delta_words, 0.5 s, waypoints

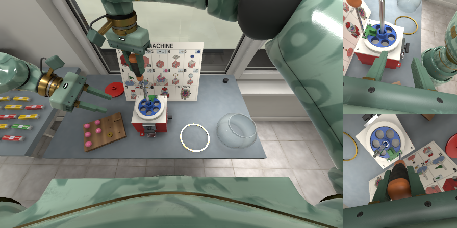R -120 263 339, -1 100 0, -94 -1 35, 29. L -228 322 230, 80 60 -1, -1 0 -100, 46. Base. Head 0 60. Camera 558, 0 86 50, 100 0 0

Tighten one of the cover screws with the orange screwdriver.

R right 2 up 5 away 1 ccw 19 tipright 1 close 10 L right 0 B500500500
